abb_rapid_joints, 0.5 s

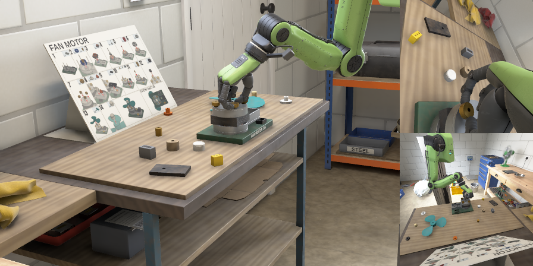R joints -9 17 128 -83 7, 411 -258 99, -1 -22 -98, 100 -5 0, 4, tips 8 33 107, 26 59 108, 7 44 69, -10 41 62. Torso joints 790. Base. Camera 1161 1063 491, -42 -86 -29, -89 45 -4
MoveAbsJ [-9.3,17.0,128.4,-83.0,6.7], vmax, fine, tool0;
g_MoveTo 3.7;
Set_thumb [8.0,33.1,107.3];
Set_index [26.4,59.5,108.4];
Set_middle [6.6,44.1,69.4];
Set_ring [-10.1,41.4,62.4];
Set_torso [790.1];
Set_base [0.0,0.0,0.0];

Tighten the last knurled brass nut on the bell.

MoveAbsJ [-9.2,16.8,128.3,-83.1,6.5], vmax, fine, tool0;
g_MoveTo 0.0;
Set_thumb [19.4,35.9,104.8];
Set_index [18.9,56.5,106.4];
Set_middle [6.6,44.1,68.7];
Set_ring [-10.1,41.3,62.5];
